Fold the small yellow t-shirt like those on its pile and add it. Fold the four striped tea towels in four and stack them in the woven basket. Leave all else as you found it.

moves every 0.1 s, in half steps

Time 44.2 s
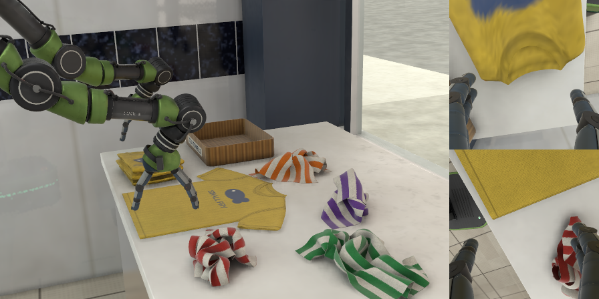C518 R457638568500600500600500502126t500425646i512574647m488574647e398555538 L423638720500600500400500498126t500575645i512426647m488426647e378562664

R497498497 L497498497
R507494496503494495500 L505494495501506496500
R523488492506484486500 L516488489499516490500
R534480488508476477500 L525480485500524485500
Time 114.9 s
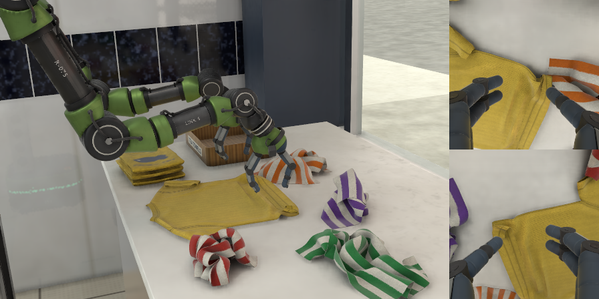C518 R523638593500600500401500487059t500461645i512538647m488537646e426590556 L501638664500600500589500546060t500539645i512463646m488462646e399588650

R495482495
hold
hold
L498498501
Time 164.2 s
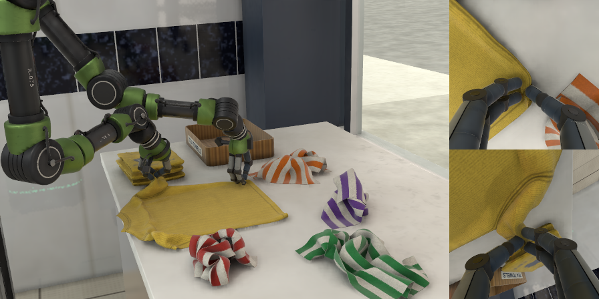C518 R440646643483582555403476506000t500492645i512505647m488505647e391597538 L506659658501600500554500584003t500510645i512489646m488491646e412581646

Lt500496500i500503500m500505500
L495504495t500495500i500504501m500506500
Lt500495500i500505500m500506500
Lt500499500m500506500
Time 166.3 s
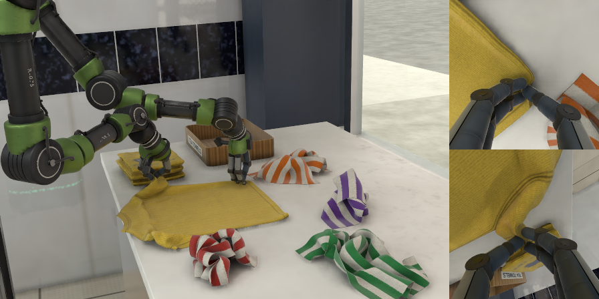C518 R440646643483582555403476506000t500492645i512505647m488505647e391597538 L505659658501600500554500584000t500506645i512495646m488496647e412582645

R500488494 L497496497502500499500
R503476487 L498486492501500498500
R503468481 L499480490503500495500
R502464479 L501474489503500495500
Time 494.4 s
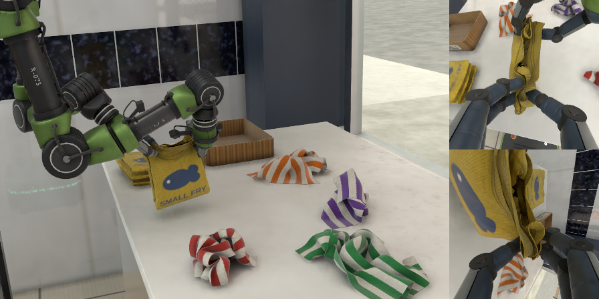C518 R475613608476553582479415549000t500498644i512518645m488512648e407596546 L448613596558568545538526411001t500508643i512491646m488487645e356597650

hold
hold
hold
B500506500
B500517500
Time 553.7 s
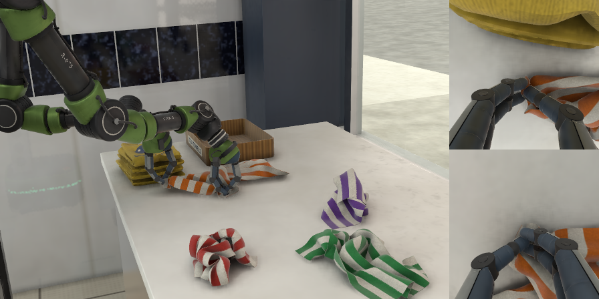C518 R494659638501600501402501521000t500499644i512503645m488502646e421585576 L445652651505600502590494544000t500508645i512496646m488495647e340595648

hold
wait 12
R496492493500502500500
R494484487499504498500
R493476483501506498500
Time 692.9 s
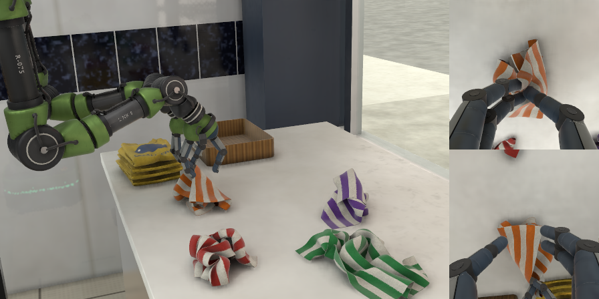C518 R480628598501600509402502480045t500468645i512530647m488531647e392589543 L468636638507599492594496535000t500507644i512492643m488497647e362589645

R505460451496514499500 L503504481
R502468449496514501500 L505506474498500501500
R500478448496514501500 L509510464496498501500
R499486446499514502500 L511516457
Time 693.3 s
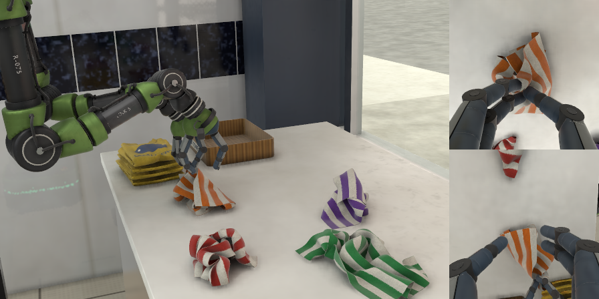C518 R481623590501600507401502488045t500468645i512530647m488531647e391589542 L470638634507599491593497536000t500507644i512492643m488497647e364589645

R497490445499514502500 L514518453496498501500
R497492445499514502500 L513520451496498501500
R497494445497514503500 L512520449496498501500
R497494445497514503500 L512520449496498501500
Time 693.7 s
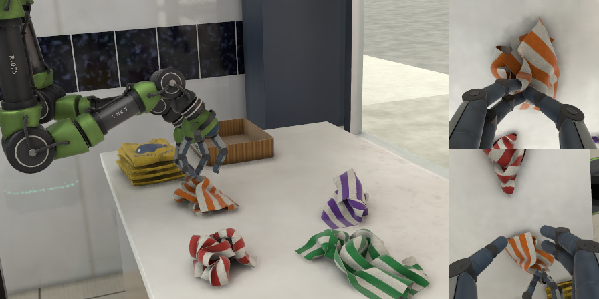C518 R481622582500600507400500495045t500468645i512530647m488531647e389589540 L472641626506599489593499537000t500507644i512492643m488497647e367589643

R497494445499514502500 L512518449494498502500
R497494445498514501500 L512520449494496502500
R497494445498514501500 L512520449
R497494445496514501500 L512520449496496499500
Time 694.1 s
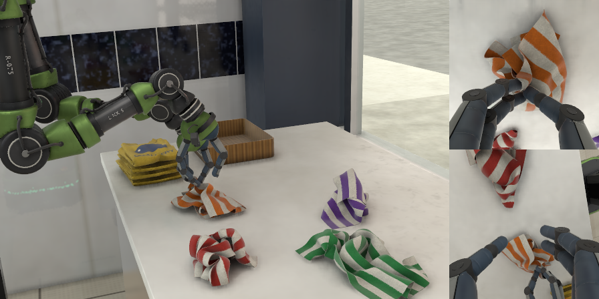C518 R481621573500600506400499503045t500468645i512530647m488531647e386589539 L474644618505599486592500538000t500507644i512492643m488497647e371588642

R495494447497514503500 L512520449496498499500
R495494447499514502500 L512520449496498499500
R496494449499514502500 L513518451496498501500
R497496461 L509512464496498501500
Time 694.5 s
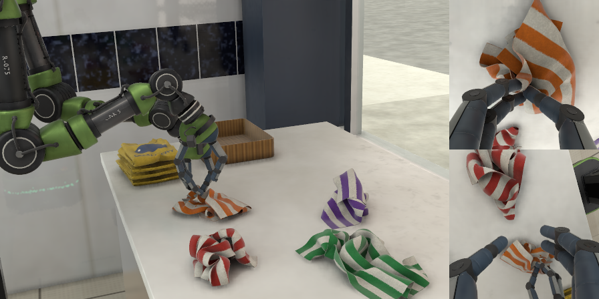C518 R480621565499600505401498510045t500468646i512530647m488531647e385589539 L476648611505599484592501539000t500507644i512492643m488497647e375587639

hold
L500502492
hold
hold
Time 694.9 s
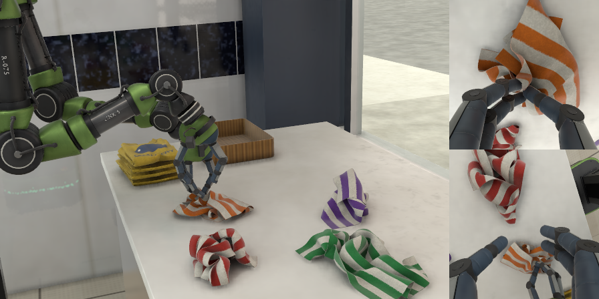C518 R480621563498600505401498512045t500468645i512530647m488531647e384589539 L477648609505599484592502540000t500507644i512492643m488497647e376587638

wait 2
R498498501
Lt500482490i500507497m500519490
Lt500494495i500498500m500505495
Lt500512501i500487503m500485500
Lt500519502i500482504m500478501
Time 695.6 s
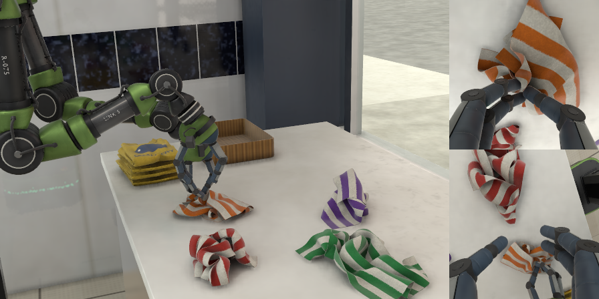C518 R480620563498600505401498512045t500468645i512530647m488531647e384589539 L477648609505599484592502540000t500508642i512489644m488495646e376587638

Lt500523503i500483503m500475500
Lt500514501i500490501m500485500
Lt500506500i500496500
Lt500501500
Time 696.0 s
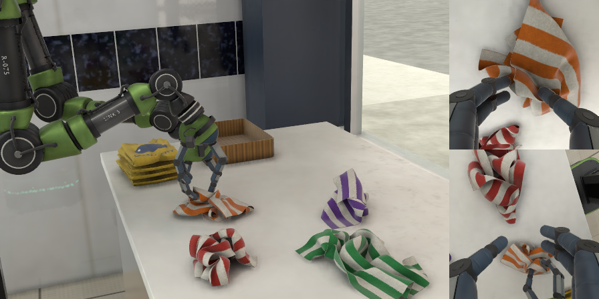C518 R480620563498600505401498512045t500468646i512530647m488531647e384589539 L477648609505599484592502540038t500528645i512473646m488473646e376587638

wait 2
L499494502
L497486503501502502500
L496474507
L496460509502504506500
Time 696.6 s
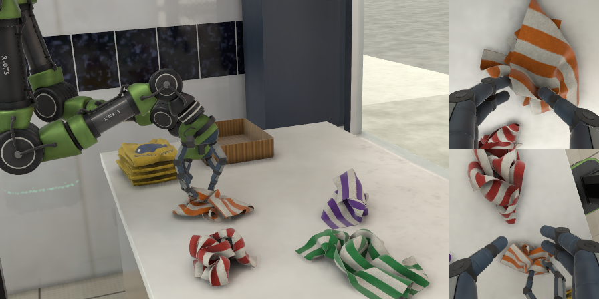C518 R480620563498600505401498512045t500468645i512530647m488531647e384589539 L477646609504599484592502539038t500528645i512473646m488473646e376587639

L492454515502504508500
L485456521505504509500
L476470532506504513500
L463492546508504514500
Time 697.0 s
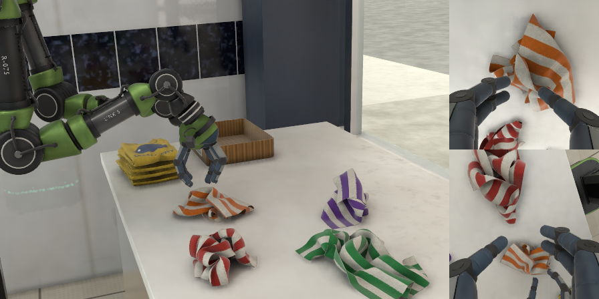C518 R480620563498600505401498512045t500468645i512530647m488531647e384589539 L475640613499599486593506537038t500528645i512473646m488473646e376587639

L452510557509506516500
L444522566509506516500
L442526566509506516500
L442526566509504518500
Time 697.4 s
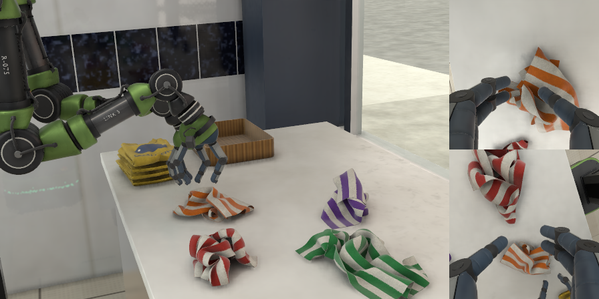C518 R480620563498600505401498512045t500468646i512530647m488531647e384589539 L466643623490599491593513535038t500528645i512473646m488473646e372588641

L446526559509504516500
L464516541
hold
hold
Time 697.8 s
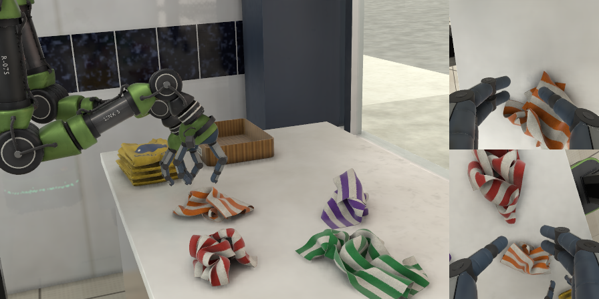C518 R480620563498600505401498512045t500468645i512530647m488531647e384589539 L461646629484599494592517534038t500528645i512473646m488473646e369588643

hold
hold
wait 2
L499504502505504488500t500503500i500497500m500497500
L499508504507510475500
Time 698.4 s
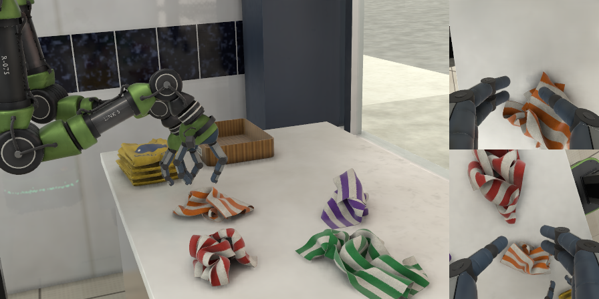C518 R480620563498600505401498512045t500468645i512530647m488531647e384589539 L461646629486599495593515534040t500529645i512472646m488472646e368589643

L499512504511514466500i500497500
L500512506512514461500
L502512506511514459500
L502514506511516459500
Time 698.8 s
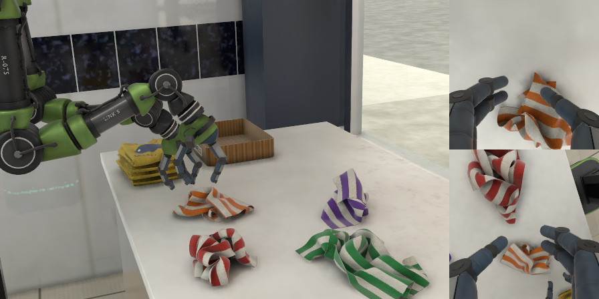C518 R480620563498600505401498512045t500468645i512530647m488531647e384589539 L462648630506600502596494527044t500531645i512470646m488470647e359589645

L502516506511516459500
L502518506509516460500
L502522506509514458500
L500524506506514457500
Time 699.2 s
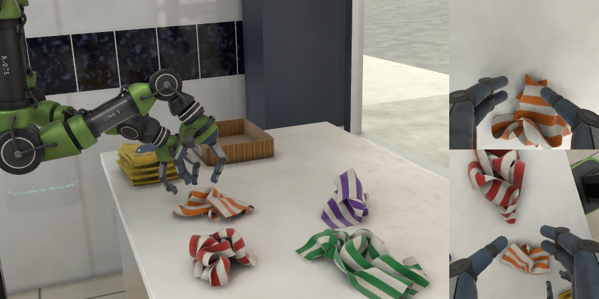C518 R480620563498600505401498512045t500468645i512530647m488531647e384589539 L463651632528596506594472518044t500531645i512470646m488470647e350589647

L499526504506514457500
L499526502505516459500
L498520501504512472500
hold
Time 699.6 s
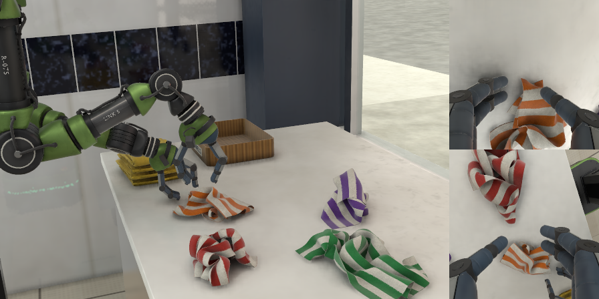C518 R480620563498600505401498512045t500468646i512530647m488531647e384589539 L464655632546588506588453511044t500531645i512470646m488470647e343589649

hold
L498502499
hold
L498500499499500498500
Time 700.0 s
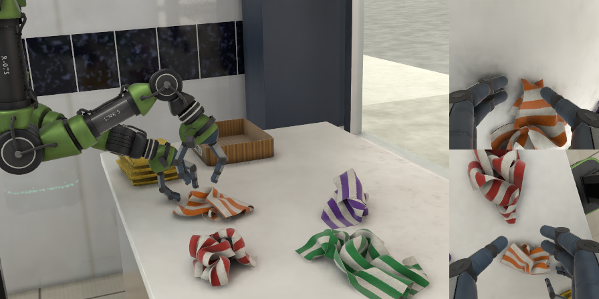C518 R480620563498600505401498512045t500468645i512530647m488531647e384589539 L464655632547588506587452510044t500531645i512470646m488470647e343589649

hold
hold
hold
hold
L504498501501500496500
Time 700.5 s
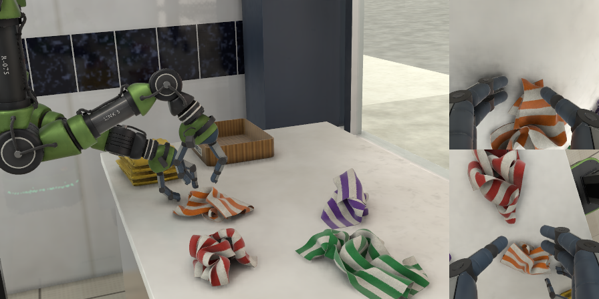C518 R480620563498600505401498512045t500468645i512530647m488531647e384589539 L464655632548588506587452510044t500531645i512470646m488470647e342588649

L511498503502500493500
L516500504501500489500
L518500503501500489500
L519500503501500489500
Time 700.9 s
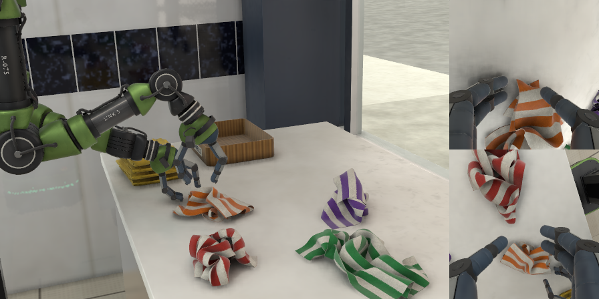C518 R480620563498600505401498512045t500468645i512530647m488531647e384589539 L466655633552585506585448510044t500531645i512470646m488470647e343589649

L519498503
L519498503500500494500
L519498503500500494500
L519498503
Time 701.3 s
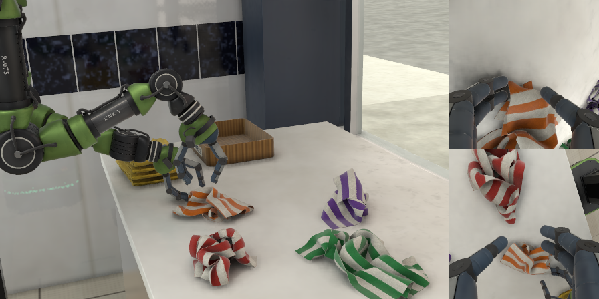C518 R480620563498600505401498512045t500468645i512530647m488531647e384589539 L469655633555583506583445509044t500531645i512470646m488470647e345589648

L518498503501500496500
L513498503
hold
hold
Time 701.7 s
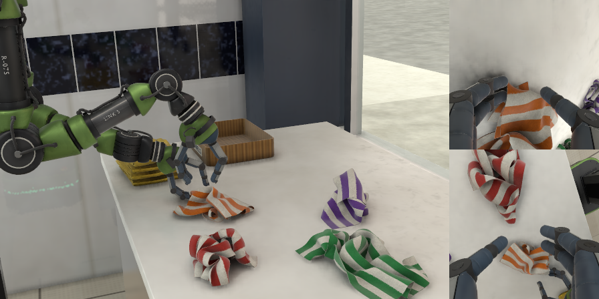C518 R480620563498600505401498512045t500468645i512530647m488531647e384589539 L472655633556582507582443509044t500531645i512470646m488470647e347589648

hold
hold
L501500502493506498500
L505500505484512496500
L508500506477516494500
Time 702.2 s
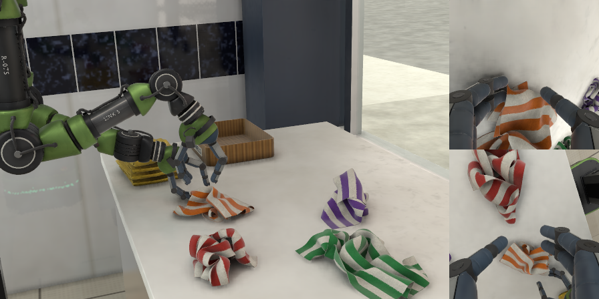C518 R480620563498600505401498512045t500468645i512530647m488531647e384589539 L473655633557582503582443509044t500531645i512470646m488470647e347589647

L508498506476516494500
L505498505478514496500
L501498504485510500500
hold
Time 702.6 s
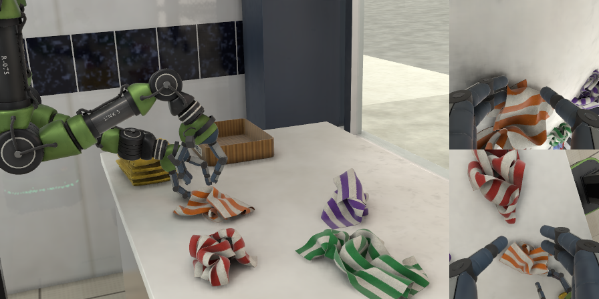C518 R480620563498600505401498512045t500468645i512530647m488531647e384589539 L474655634559580489581442509044t500531645i512470646m488470647e347589646

hold
hold
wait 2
Lt500495500i500505500m500505500
hold
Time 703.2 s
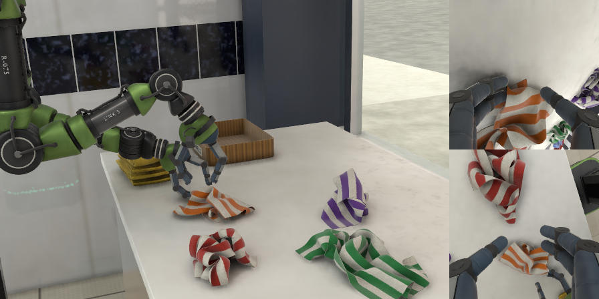C518 R480620563498600505401498512045t500468646i512530647m488531647e384589539 L474655634558580487581443509043t500531645i512470646m488470647e347589646

Lm500505500
Lt500495500i500505500m500505500
Lt500495500i500505500m500505500
Lm500505500
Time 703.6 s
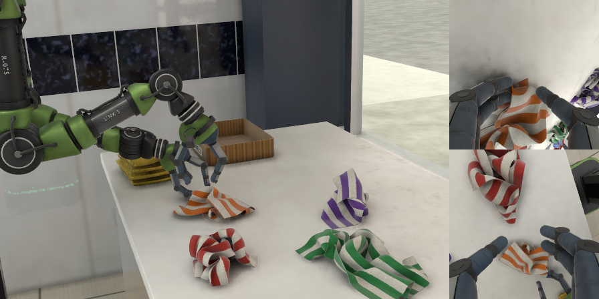C518 R480620563498600505401498512045t500468645i512530647m488531647e384589539 L474655634558580487581443509030t500524645i512476646m488477647e347589646

Lt500496500i500505500m500505500
Lt500496500i500505500m500505500
Lt500496500m500505500
Lt500496500i500505500m500505500
